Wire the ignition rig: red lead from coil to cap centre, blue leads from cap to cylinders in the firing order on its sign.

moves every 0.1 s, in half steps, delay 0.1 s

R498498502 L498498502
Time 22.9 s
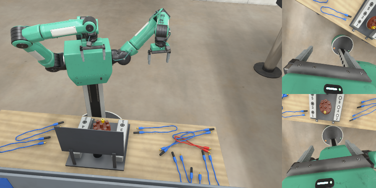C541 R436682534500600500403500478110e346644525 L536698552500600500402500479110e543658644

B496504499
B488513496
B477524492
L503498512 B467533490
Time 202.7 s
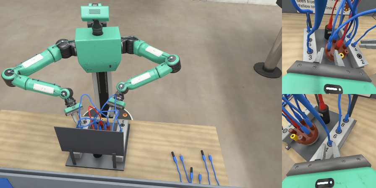C541 R412774490543570444421499438022e300724541 L461767497465558426410500543034e561703563

R493396560498476498500e462446534 L535418575506518497500e545418576
R495392560498474498500 L526396551506518497500e527396574
R495388560500474498500 L518382534506516497500e511384572
R495388560500474498500 L515376526504516497500e501378577
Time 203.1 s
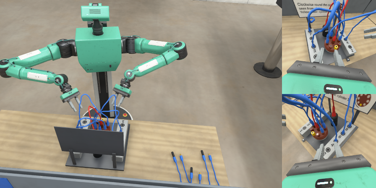C541 R411752503553569451433499426034e292713548 L468750510458561433415500553034e571688579

R495388560498474498500 L519378528504518497500e502398585
R493392562498472498500 L533392542506518497500e527458594
R487402559498472498500 L551416563506520497500e548512602
R477442540500476498500 L567460581506520497500e560552608
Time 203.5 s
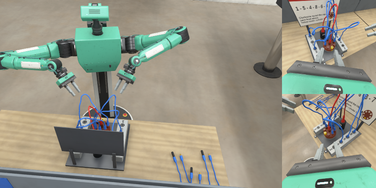C541 R409730515563568461448499415034e286704557 L473726517452564440422500563034e574669597

R468484516500484498500 L572498585504518497500e558574606
R475504503500492498500 L560520570504512497500
L541522547504508497500
L521516525
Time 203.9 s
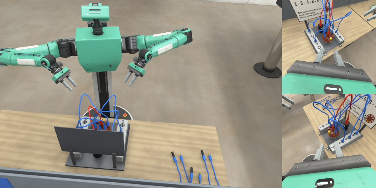C541 R404725519567567468457500410034e281704566 L487725533447567447430500571034e587684622

L507506509
hold
hold
hold
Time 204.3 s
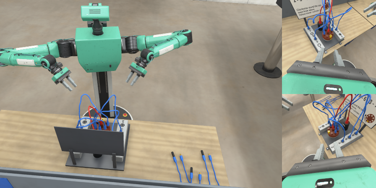C541 R404726519567567468457500410034e281704565 L488726534447567448430500571034e588686623

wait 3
R498500502
L500500502
R498500502
hold
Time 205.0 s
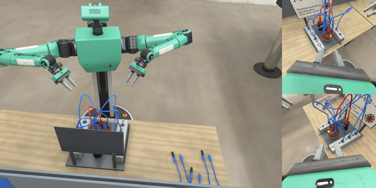C541 R404726519567567468457500410034e281704566 L488726534447567448430500571034e588686623

hold
L500498502
B500504497
B499510491
B499518483
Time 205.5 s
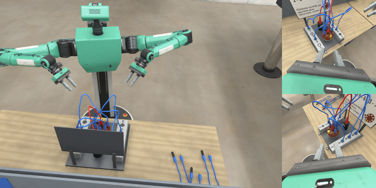C541 R403726519567567467456500410034e281704566 L488726533447567449430500572034e588686623

B499526476
B500534469
B499540463
B499546457
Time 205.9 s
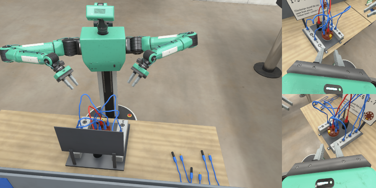C541 R406726523564567462450500414034e286704578 L492726531443567453436500577034e596686614

B499552451
B500558447
B500562443
B501566439
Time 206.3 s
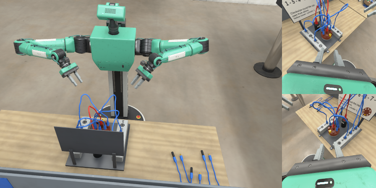C541 R412726532557567452436500423034e305704608 L498726526436567463450500587034e616686588

B501569435
B501572433
B501573432
B501574431
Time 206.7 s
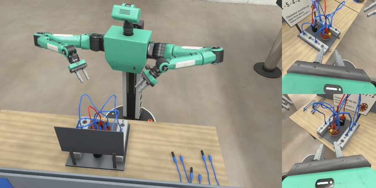C541 R420726540548567443424500435034e323704630 L503726519431567474465500594034e629686564

B501573431
B500573432
B500571434
B500569436
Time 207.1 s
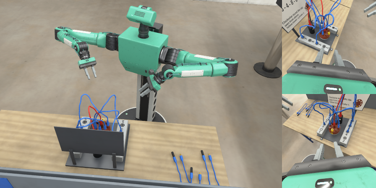C541 R431726547536567435412500452034e354704655 L508726510427567489485500599034e640686529

B501566438
B501562443
B500558446
B499552452
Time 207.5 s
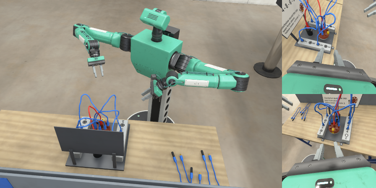C541 R442726551522567429405500470034e392704674 L511726500426567503504500600034e644686489

B499546457
B500539463
B500532469
B499526476
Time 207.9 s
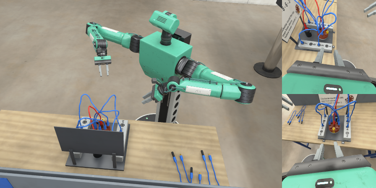C541 R449726553515567427402499480034e409704680 L512726495427567511515500599034e643686472

B499519483
B499510491
hold
hold
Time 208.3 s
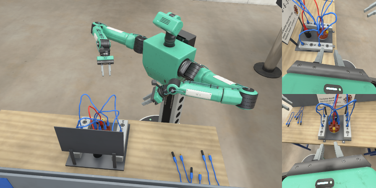C541 R452726554511567427401499484034e420704682 L512726493427567514519500598034e642686462

hold
hold
hold
hold
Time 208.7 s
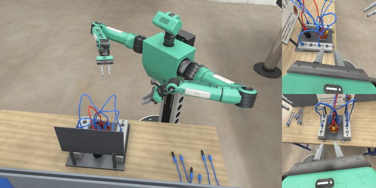C541 R451726554512567427401500484034e420704682 L511726493427567514519500598034e642686463

hold
hold
L511510491499490492494
L523526479498480482500
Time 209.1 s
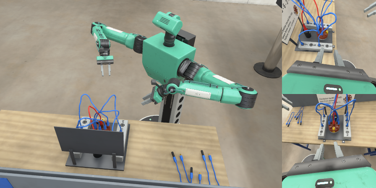C541 R451726554512567427401500484034e420704682 L512726493428568513518500598031e642686463

L534540466497468471500e491498495
L544552455498460464500
L548556451503456460500
L550556454505454460500e475492489
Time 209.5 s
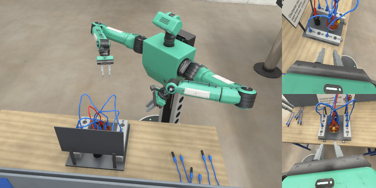C541 R451726554512567427401500484034e420704682 L520737483446584495490499599028e639684462

L552556456507454459500e470500484
L551554458511456461500e469496488
L551554458515456461500e471504486
L551552460518456464500e473514487
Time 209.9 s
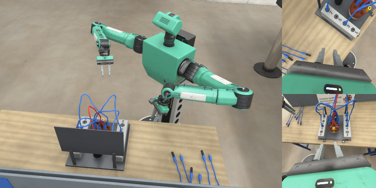C541 R451726554512567427401500484034e420704682 L529748475472595489462500592028e635684460

L551554462520456464500e480518485
L548552466522456466500
L548552466526456469500e485526488
L546550467530456471500e491534489
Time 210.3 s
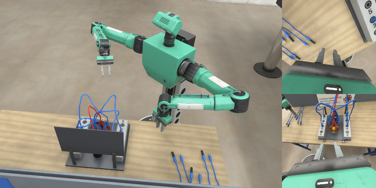C541 R451726554512567427401500484034e420704682 L539759466499600499434500575028e631688457

L546550467531456474500
L544548467533456476500
L544548469535456480500e503538494
L542548469536456482500e505544495
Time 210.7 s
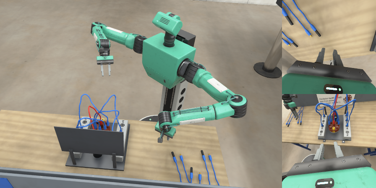C541 R451726554512567427401500484034e420704682 L549770459514596526413500550028e631694456

L540546469536456486500
L536546468538456488500
L534546468539456493500
L532544468541456495500
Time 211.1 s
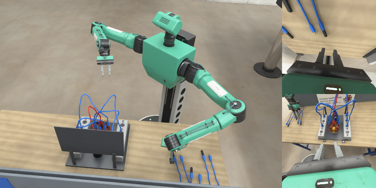C541 R451726554512567427401500484034e420704682 L556781452511583555402500519028e632703455

L532544466540454499500e502544498
L530542467538456503500e498544500
L526534471532464504500e500538502
L517524480522474503500
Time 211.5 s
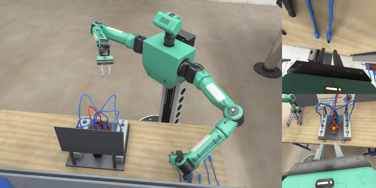C541 R451726554512567427401500484034e420704682 L563790444490563577401500487028e633711455

L509512491510488501500
hold
L500496502500500500500
hold
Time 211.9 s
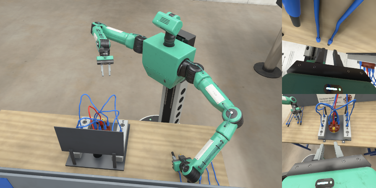C541 R451726554512567427401500484034e420704682 L565792442483557580402500479028e632715455

L500498502
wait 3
L500498504
L499496506
hold
